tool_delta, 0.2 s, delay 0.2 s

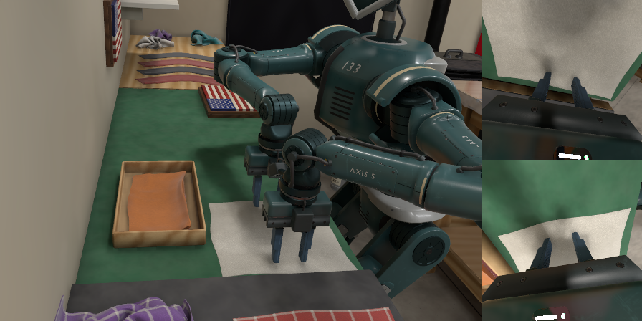R 98 509 882, 0 100 1, 99 0 17, 41. L 128 511 694, 0 100 0, 99 0 17, 41. Base. Camera 535, 3 43 90, 100 -8 0

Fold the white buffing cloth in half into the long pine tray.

R500500505500500500500 L500500505499500500500 B500500500
